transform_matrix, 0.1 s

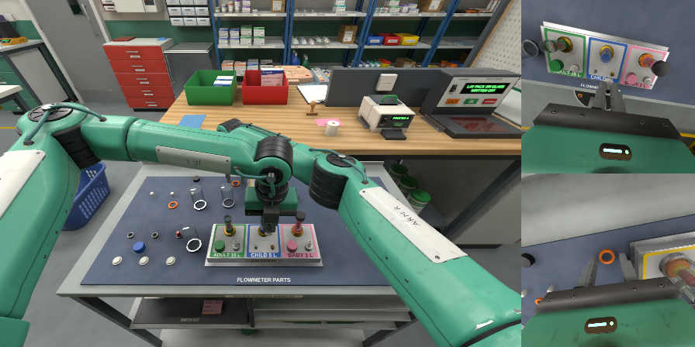R 722 97 33, -3 0 -100, -1 -100 0, 42. L 439 -21 140, 1 1 -100, 0 -100 -1, 10. Base. Head 0 41. Camera 141 0 578, 75 0 -66, 0 -100 0
right matrix: 1.000 -0.007 -0.027 0.722 -0.007 -1.000 0.005 0.097 -0.027 -0.004 -1.000 0.033; gripper: 0.042
left matrix: 1.000 -0.002 0.010 0.439 -0.003 -1.000 0.009 -0.021 0.010 -0.009 -1.000 0.140; gripper: 0.010
base: 0.000 0.000 0.000
head: 0.001 0.717

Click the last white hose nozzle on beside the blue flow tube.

right matrix: 1.000 -0.007 -0.027 0.722 -0.007 -1.000 0.004 0.097 -0.027 -0.004 -1.000 0.033
left matrix: 1.000 -0.002 0.009 0.435 -0.002 -1.000 0.000 -0.032 0.009 0.000 -1.000 0.111; gripper: 0.000
